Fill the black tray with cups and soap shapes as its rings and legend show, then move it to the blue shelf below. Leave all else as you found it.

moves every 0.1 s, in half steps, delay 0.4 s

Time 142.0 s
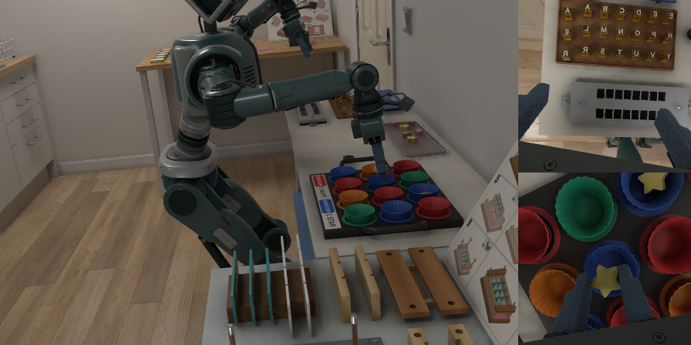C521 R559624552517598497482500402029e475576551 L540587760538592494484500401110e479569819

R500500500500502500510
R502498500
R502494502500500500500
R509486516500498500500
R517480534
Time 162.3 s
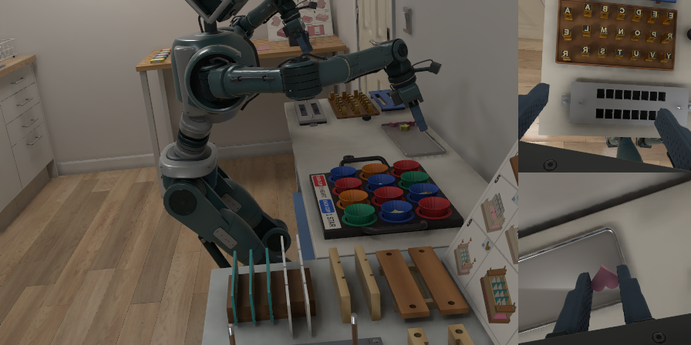C521 R599620610535594497489501401027e518570570 L540587760538592494484500401110e479569819

R475502395500514500500
R476502393500516500500
R478500393500516500500
R477500395500516500500
R475500395500514500500
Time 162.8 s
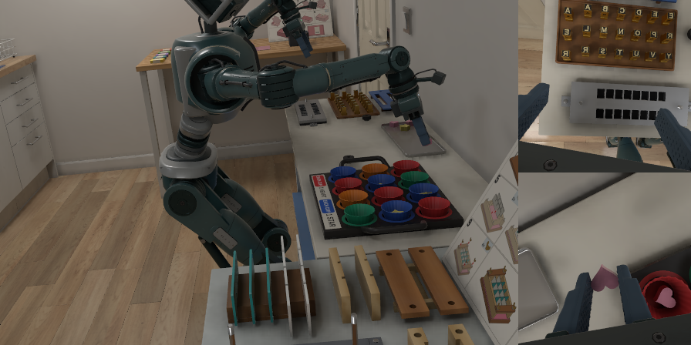C521 R593620580534594492476500403027e504571560 L540587760538592494484500401110e479569819

R476500393500514500500
R478500393500516500500
R477500395498516500500
R477502395498514500500
R477510397500514500500e508496502
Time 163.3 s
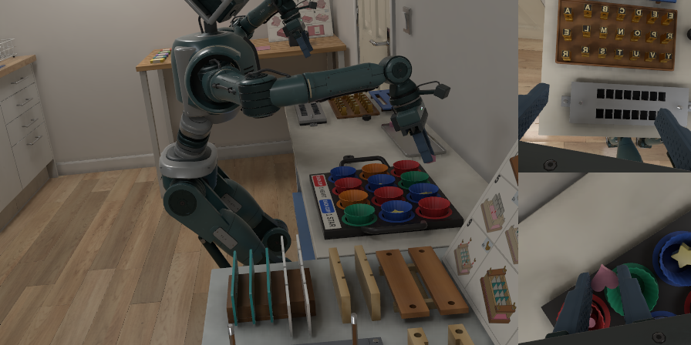C521 R586620551532594488463501407027e494573555 L540587760538592494484500401110e479569819

R481518408500514500500e511496504
R487528436498510500500
R493536466498506500500
R499524487
hold
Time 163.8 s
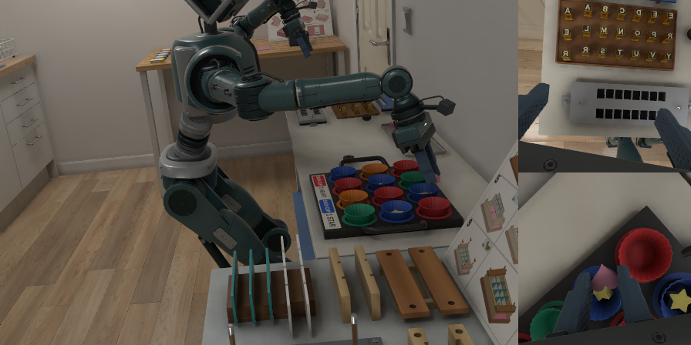C521 R580621522530594484450501413027e492574555 L540587760538592494484500401110e479569819

R500500500
hold
R500500500500500500512
R500496500
R501492504
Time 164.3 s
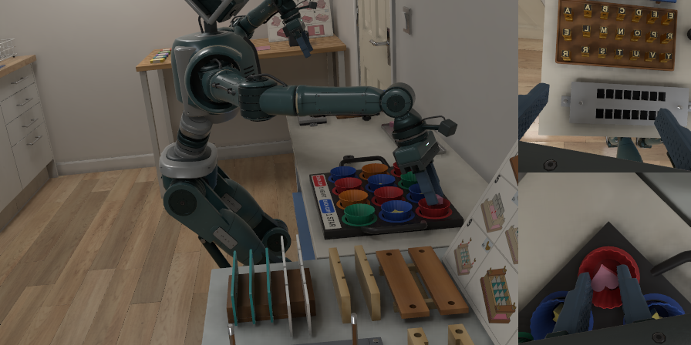C521 R578627513529594482446500416027e494575555 L540587760538592494484500401110e479569819

R502484519
R505478542502496502500
R511482572501492504500
R517492596501486506500
R518498608500484508500
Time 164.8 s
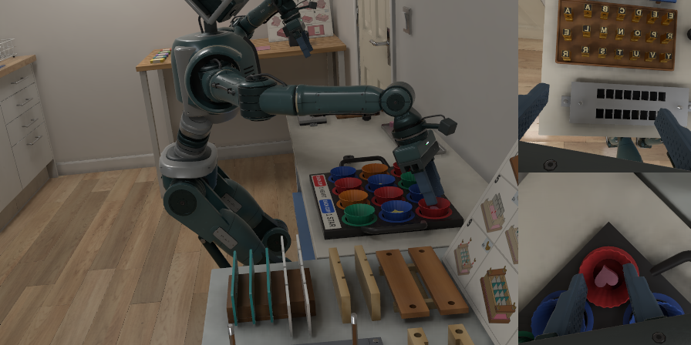C521 R578626513529594481446500416039e494575555 L540587760538592494484500401110e479569819

R518500610502484509500
R518500610502484509500
R518502610502484509500
R518502610502484509500e532490513
R518500610503482507500e536488516
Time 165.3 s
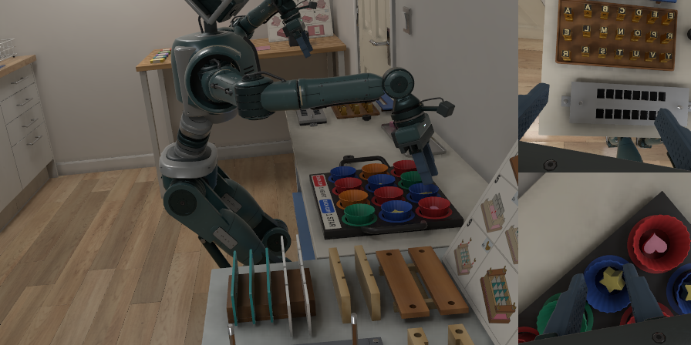C521 R581623533527595484453498412039e493574555 L540587760538592494484500401110e479569819

R518500610503482507500e537490518
R516502610502484509500e546492524
R518500610502484509500
R518500608502484509500
R518500610503484507500
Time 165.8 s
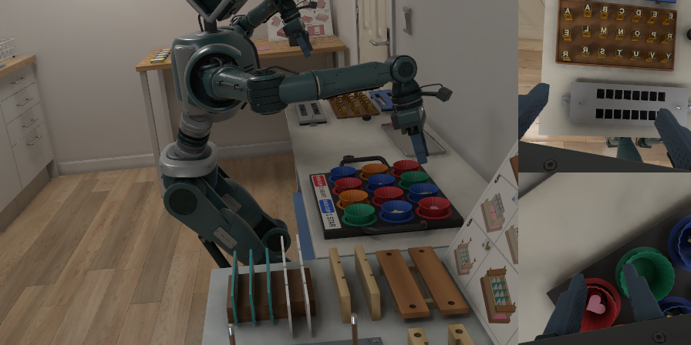C521 R586623563522597490468497405039e500572558 L540587760538592494484500401110e479568819

R516502608503484507500
R518500608502482509500
R518500608502482509500
R518500610501484506500e555490559
R518500610501484506500e552488564
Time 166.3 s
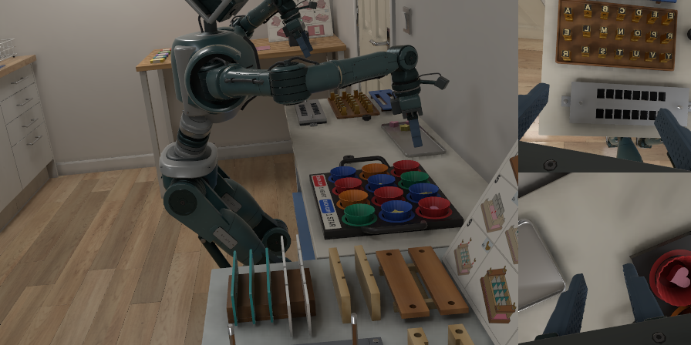C521 R590623593516599494483497402039e513570566 L540587760538592494484500401110e479569819

R518498608503484507500
R518500608502484509500
R518500608502484509500
R516502608503484507500
R516510606503484507500
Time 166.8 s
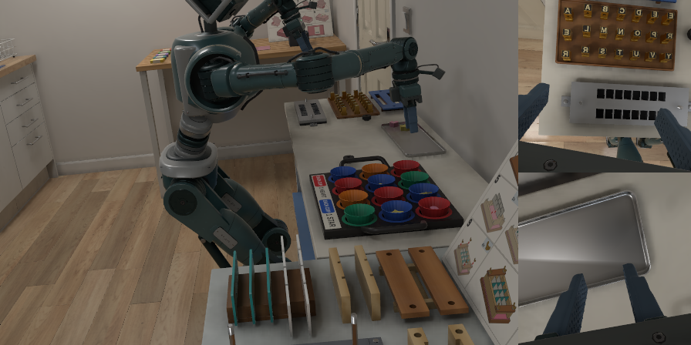C521 R595623623510599497499497400039e529568582 L540587760538592494484500401110e479569819

R516520599501484506500
R511532572501488504500
R505538542502494502500
R503526515
hold
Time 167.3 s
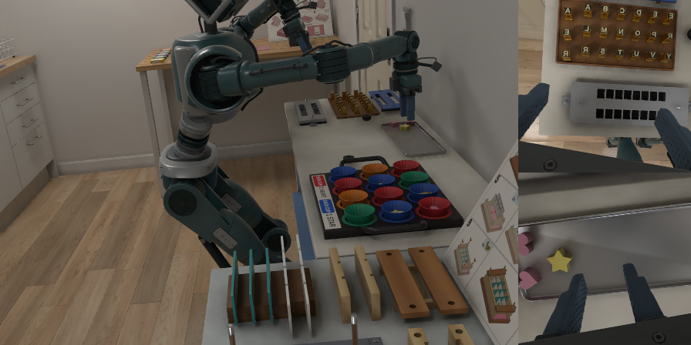C521 R600624653502600500514499401039e541569605 L540587760538592494484500401110e479569819

R502500500
hold
R500500500500498500500
hold
hold
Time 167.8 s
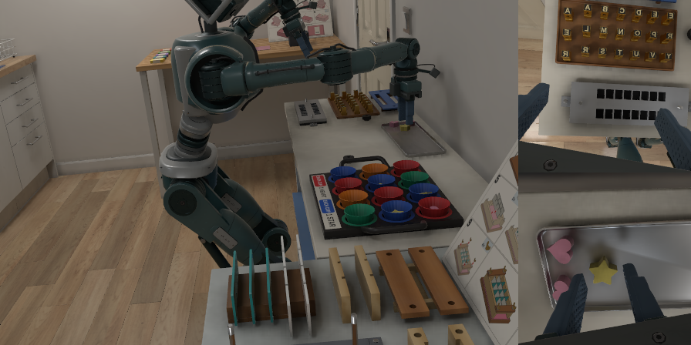C521 R601630663499600500519500402039e544573616 L540587760538592494484500401110e479569819

R500508500500502498497
R500518500
R498526500500500500497
R500524500500500500497
R500516500500500500497
R500506500500500500497
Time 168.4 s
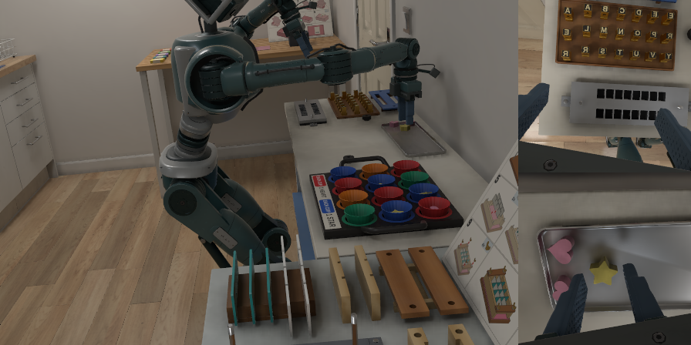C521 R601631664500600500520500402037e544573616 L540587760538592494484500401110e479569819

R500500500500500500497
R500498500500500500497
hold
R500500500500500500497
hold
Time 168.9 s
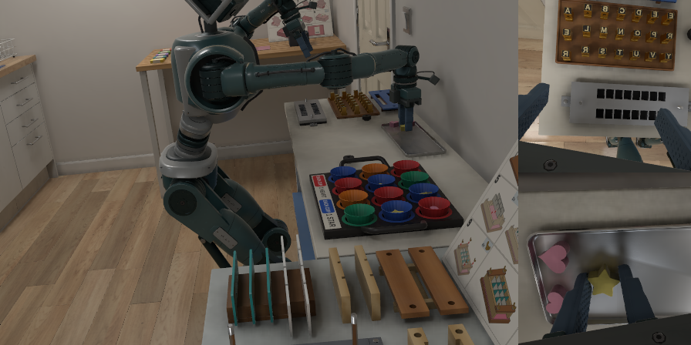C521 R601636663500600500519500402030e544576616 L540587760538592494484500401110e479569819

R500496500
R498476498
R495452493
R484436478
R472434457
R458452436
R446476419
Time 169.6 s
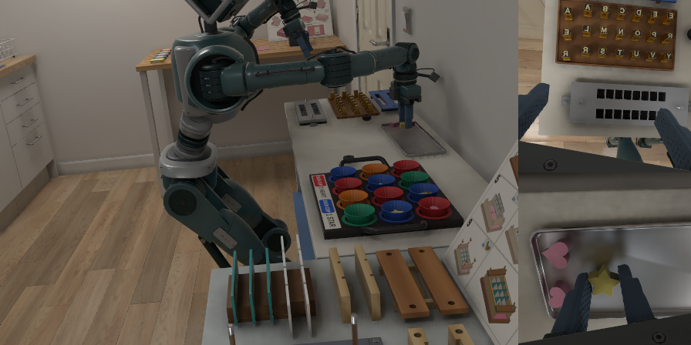C521 R601632663500600500519500402029e544575615 L540587760538592494484500401110e479569819

R441492412e454488400
R439498411
R439500411
R441502410498500500500
R441502410
